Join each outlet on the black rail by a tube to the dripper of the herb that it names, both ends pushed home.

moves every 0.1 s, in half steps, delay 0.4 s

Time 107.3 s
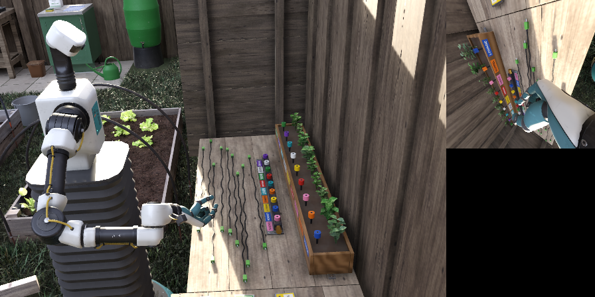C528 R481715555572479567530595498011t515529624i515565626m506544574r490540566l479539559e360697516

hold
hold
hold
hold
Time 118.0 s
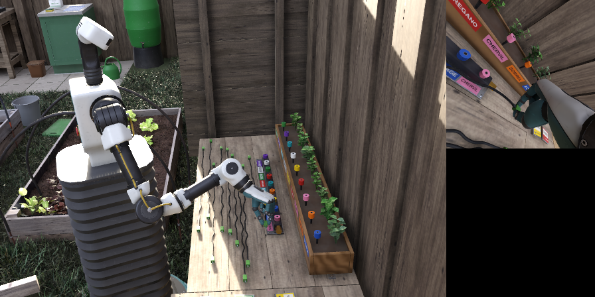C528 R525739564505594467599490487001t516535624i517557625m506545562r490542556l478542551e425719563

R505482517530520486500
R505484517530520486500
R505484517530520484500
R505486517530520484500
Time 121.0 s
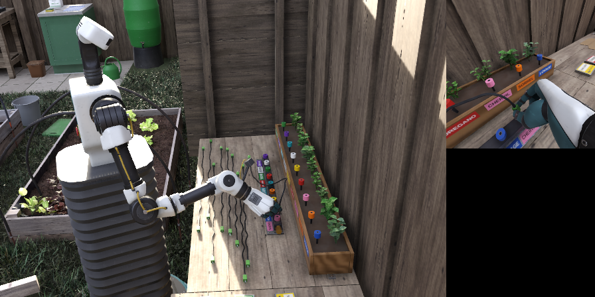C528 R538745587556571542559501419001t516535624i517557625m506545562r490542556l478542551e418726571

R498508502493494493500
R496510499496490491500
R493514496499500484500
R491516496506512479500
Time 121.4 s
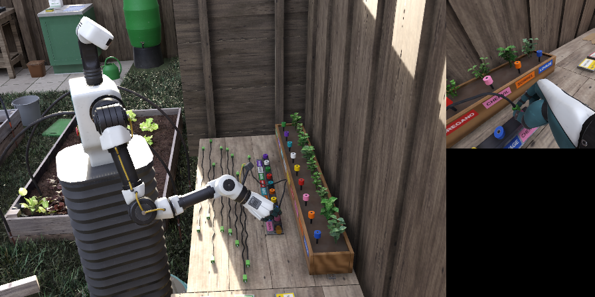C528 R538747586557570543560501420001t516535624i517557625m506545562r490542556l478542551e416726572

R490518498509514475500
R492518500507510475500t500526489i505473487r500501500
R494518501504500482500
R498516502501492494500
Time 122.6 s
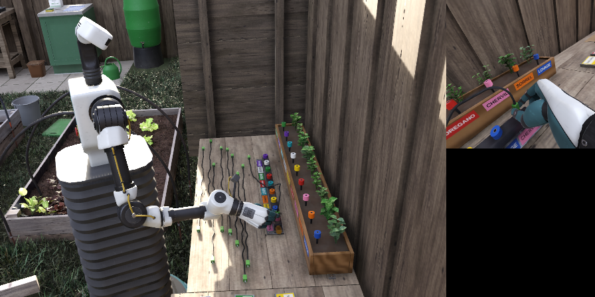C528 R536750585572553545559488420000t521537624i516557626m506545562r490543556l478542551e409727569

R500500500t499502499i500497499
Rt500498500i500501500
R502498500t500497500i499503500
R502492500502502502500t500497500i500504500
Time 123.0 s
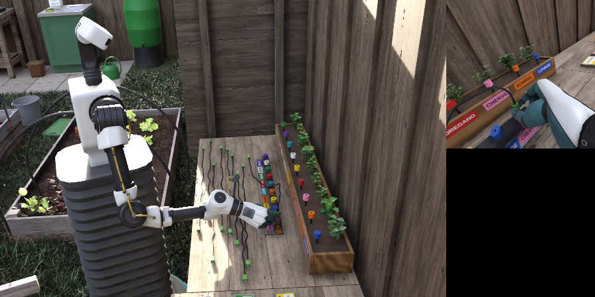C528 R536750585572553545559488420000t521537623i516558626m506545562r490543556l478542551e409726568

R504484501505502503500
R504476501509500504500t500499500i500502500
R505472503511500506500
R505472503509500506500t498500500i500501500m500500502r500498502l500499501
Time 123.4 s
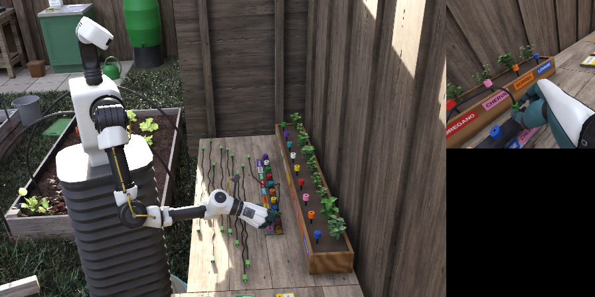C528 R536750585571554545559489420004t522533624i515560626m506545562r490543556l478542551e409726568

R504476503507500506500t496499500m500500504r500497504l500499503
R502486502505500503500t495499501m500497506r500498506l501498506
Rm500499507
Rm500500503l500500503
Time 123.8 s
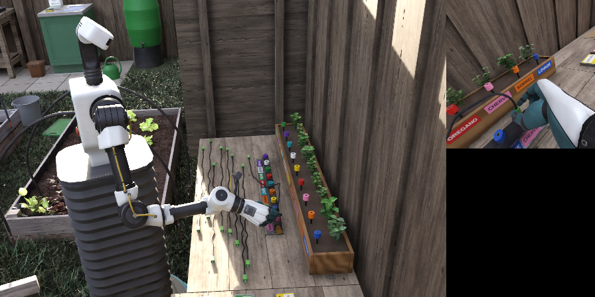C528 R537746585570553548559497419007t521532624i516563626m506545562r490543556l478542551e411726567

Rt499500500m500500502r500500502l500500502
Rm500500502r500500502
R498500502t499506500i500493500m500500504r500500503l501499502
R496502501
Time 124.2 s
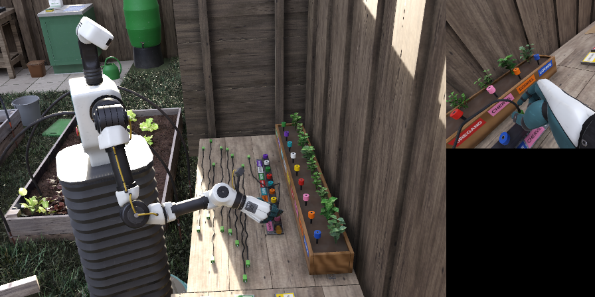C528 R537743585569553550559500419008t516531625i516564626m506543570r490540562l479539557e411725566

Rt499506500i500493500
R498500502t500506499i501493499
Rt500506499i501493499
Rt500504499i501495499
Rt500511497i502488496m500500499r500500499l500501499
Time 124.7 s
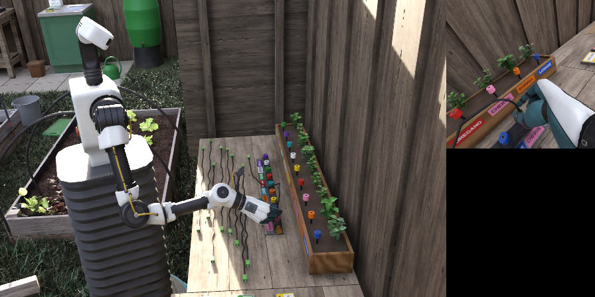C528 R537744585569553550559500419000t515536625i516558626m506543574r490540566l479539559e411725566

R499500504t501518494i503482493m500500497r500500497l500500497
R499502506t502520492i504479491l501500497
R498508508t501518494i503481493m500500497r500500497l501501497
R499510506t501519493i504480492m500500497r500500497
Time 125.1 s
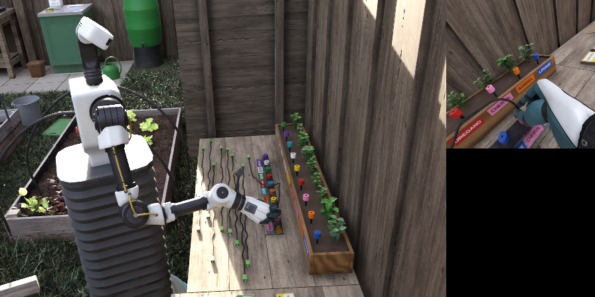C528 R537744585569553550559500419000t515537625i516555626m506544574r490540566l479539559e411725566

R499510504t501521491i503478490m500500497l500500498
Rt500522491i501477490m500500497r500500497l500500498
Rm500500497l500500498
Ri504477490m500500497r500501497l500501498
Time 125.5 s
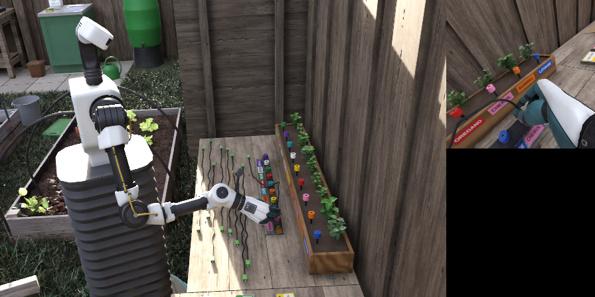C528 R537745586569552550559500419000t518538625i520554627m507544570r490540562l479540556e410726567

hold
R498514500m500501498l500501498
R496520497m500501498r500501499
R497526495
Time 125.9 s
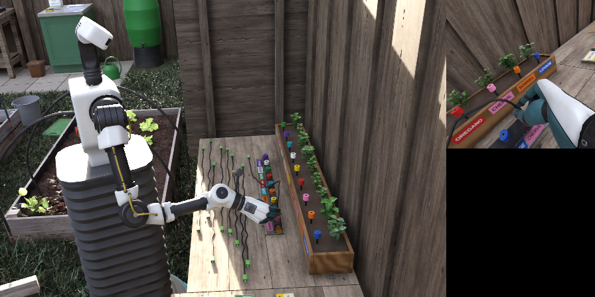C528 R537745586569552550559500419000t517538625i518554626m507544566r490540559l479540553e411726567

R497530495
R497532495r499501499l500501500
R498526498
R496526497
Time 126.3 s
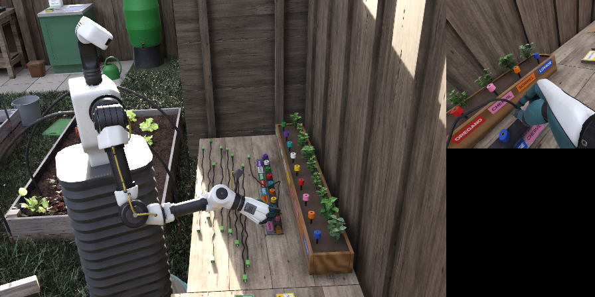C528 R536745586569551551559499419000t518538625i517554626m507545563r490541557l478541551e410726567

hold
R496526497
hold
hold
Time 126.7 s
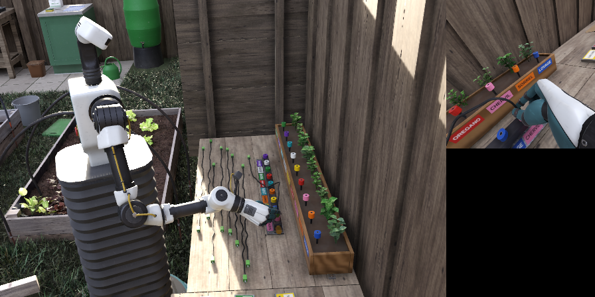C528 R536746586570551551559499420000t519538625i517554626m507545563r489542556l478542551e410726567

R500516500
R502506502
R503498505
R503494505
R503488507
R503484507
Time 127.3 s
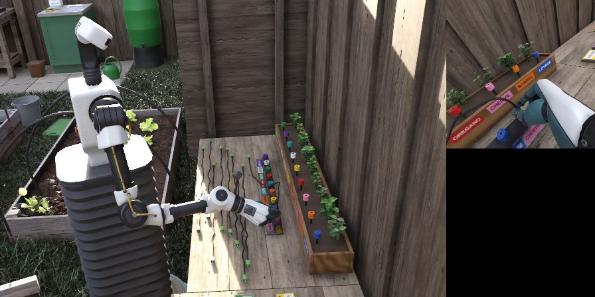C528 R536746586569552550559499419000t519538625i517554626m507545563r489542556l478542551e410726567

R503484507t499520493i503480492r500501499
Rt499514496i502486495
Rt500512497i501488496
Rt501513496i502486495
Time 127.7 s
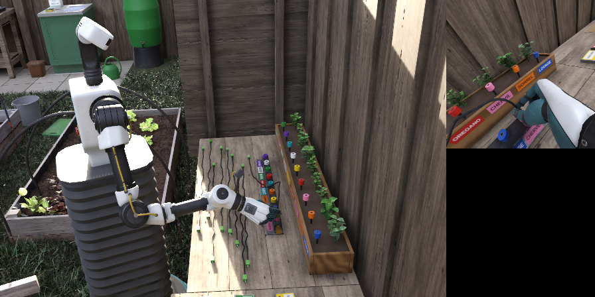C528 R537745586568553550559500419000t517538625i517554626m507545563r489542556l478542551e411726567

Rt502514496i503485495
Rt503515495i503485495
Rt503513496i502487496
hold
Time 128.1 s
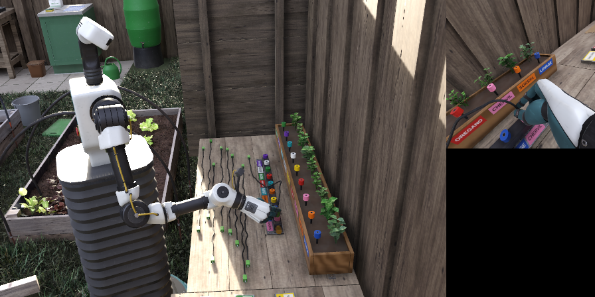C528 R537744587569553550559500419000t513538625i516554626m507545563r490543556l478542551e411726568

R500492502
R500490502
hold
Rt503516495i501486495
Rt503518494i502484494
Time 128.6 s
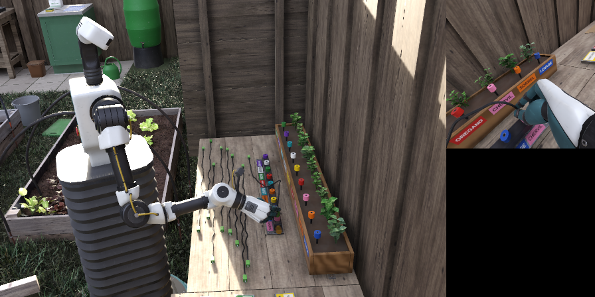C528 R537744587569553550559500419000t513538625i518552626m507545563r490543556l478542551e411726568

Rt504520493i503483493
Rt504522492i503481492
Rt504524491i502480491
Rt505524490i504479490
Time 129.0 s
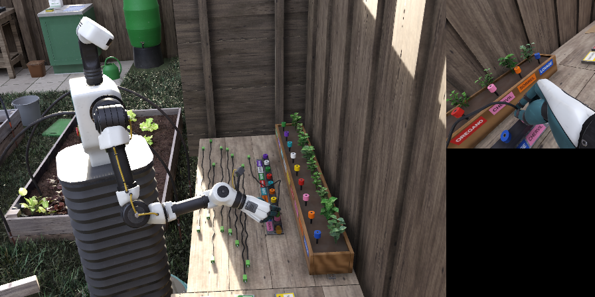C528 R537744587568553550559500419000t513538625i517551626m507545563r490543556l478542551e411726568

hold
hold
hold
Rt505524491
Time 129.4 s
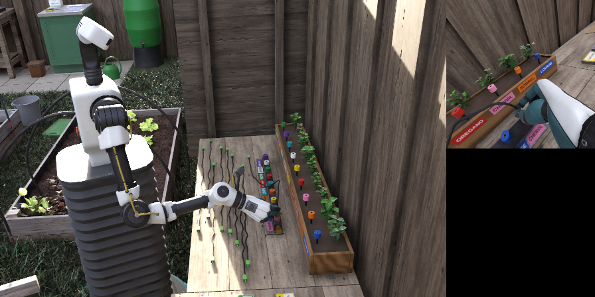C528 R537744587569553550559500419000t512539625i517550625m507545563r490543556l478542551e411726568

R500496502t504517494i502486494m500500502r500499502l501499501
R500496500t503503498i500501499m500500506r500499504l501499503
R496494497t503492499i499512500m500499510r501497507l501497506
R482490488t503490500i498514500m500499508r500500505l501498507
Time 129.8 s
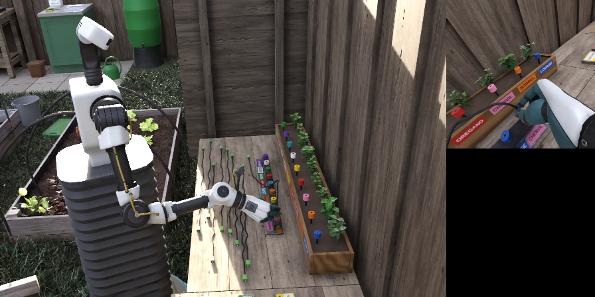C528 R537744587568553550559500419000t513539625i517550625m507545563r490543556l478542551e411726568

R464486476t502490500i498512499m500500505r500500503
R442476464t500496500i499506500r500500502l500500502
R431458459i500501500r500500502l500500501
R433438470498498502500r500500502
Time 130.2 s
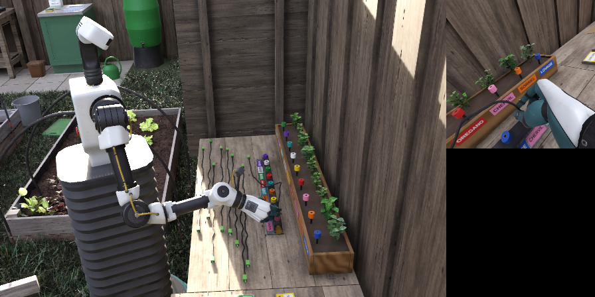C528 R537743586569553550559500419004t515533624i516560625m507544572r490541562l479539557e410725566

R449424491498494502500
R477430530493484505500r500499501
R502448560490476508500
R515468564490478508500
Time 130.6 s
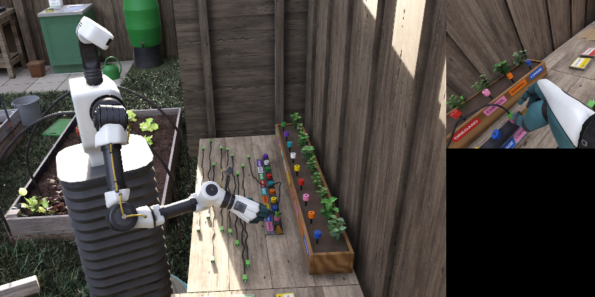C528 R524735578568553550559500419011t515529624i515565625m507544574r490541565l479539559e402714546

R514482550493482507500
R508492528495490503500
hold
hold
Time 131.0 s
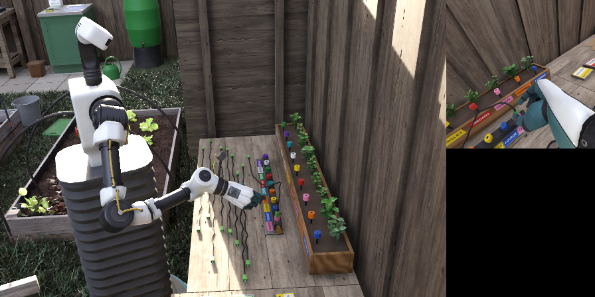C528 R522725586559559555569498428011t515529624i515565625m507544574r490540566l479539559e405710542

hold
hold
hold
R501498504
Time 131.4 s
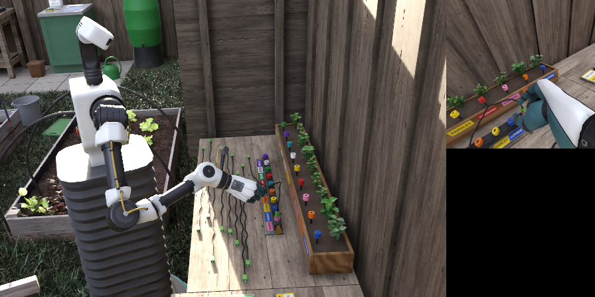C528 R523724590556561557572498431011t515529624i515565625m507544574r490540566l479539559e407712545

R501498504
R501498504
hold
hold
B500501501
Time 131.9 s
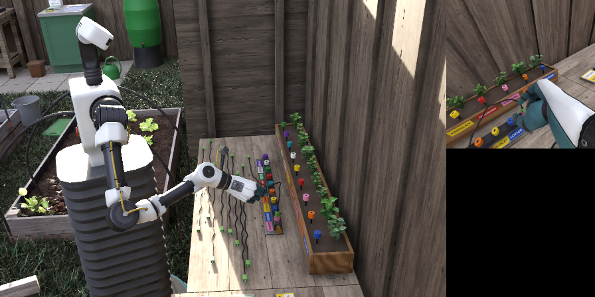C528 R523724590556561557572498431011t515529624i515565625m507544574r490540566l479539559e407713545

B498504509
B495511525
R499496506 B491520542
B488526556
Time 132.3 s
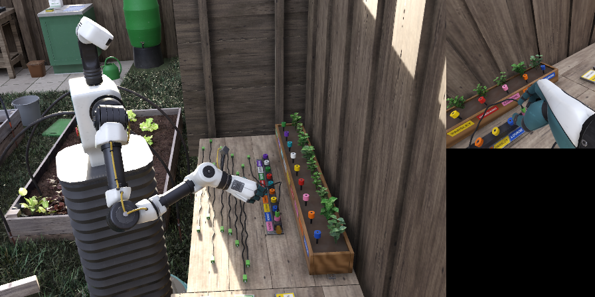C528 R523724590556561557572498431011t515529624i515565625m507544574r490540566l479539559e407713545

B486530565
B486531568
B486531565
B488527557
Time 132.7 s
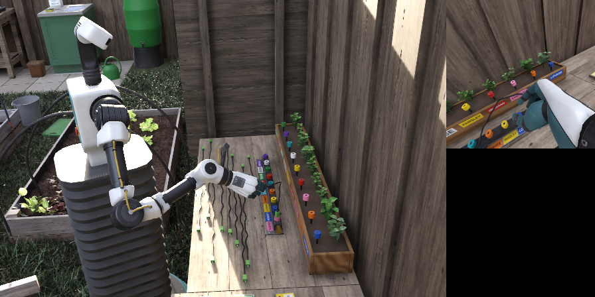C528 R523724606551561561578498437011t515529624i515565625m507544574r490540566l479539559e411714555

B490521545
B494513529
B497505512
hold
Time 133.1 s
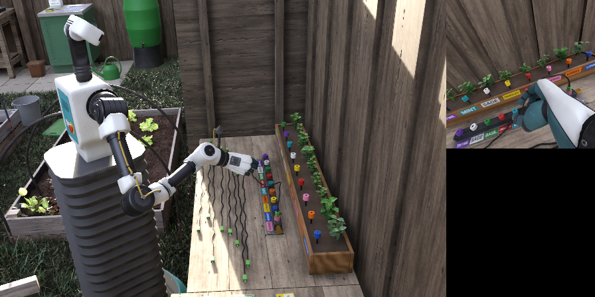C528 R515724646538561570588498453011t515529624i515565625m507544574r490540566l479539559e417713572

hold
hold
hold
R496496509
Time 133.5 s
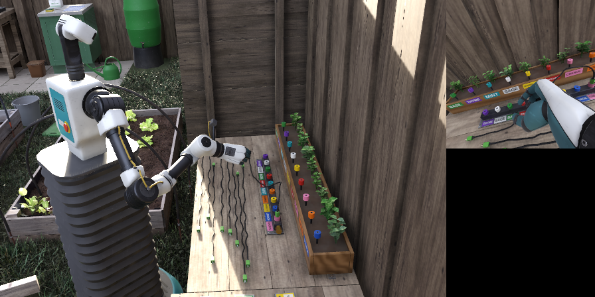C528 R511724659533561572592498460011t515529624i515565625m507544574r490540566l479539559e418713577

R502504521498496500500
R506512538494490501500
R513520564491484502500
R517526585489480504500
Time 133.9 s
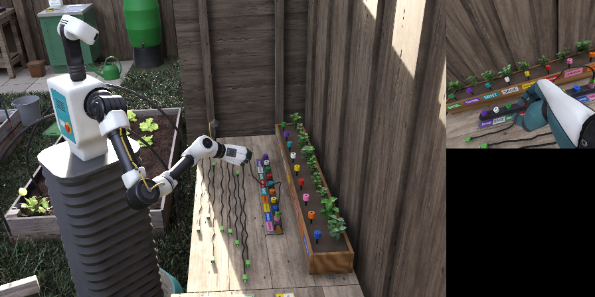C528 R511724658533561572592498460011t515529624i515565625m507544574r490540566l479539559e418713577

R518530600487476503500
R516532601487476503500
R516532599487476503500
R514532599487476503500
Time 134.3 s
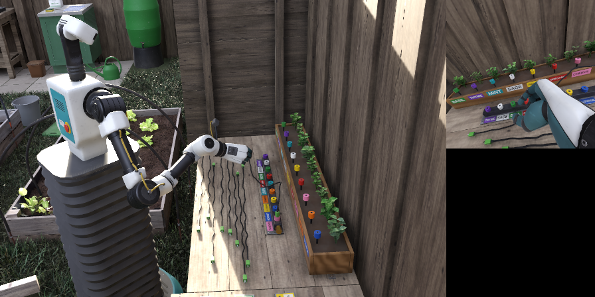C528 R513728667527564572594497467011t515529624i515565625m507544574r490540566l479539559e417723595

R514532599487476503500
R513536595487478503500
R512550582489482502500
R509560567494486501500
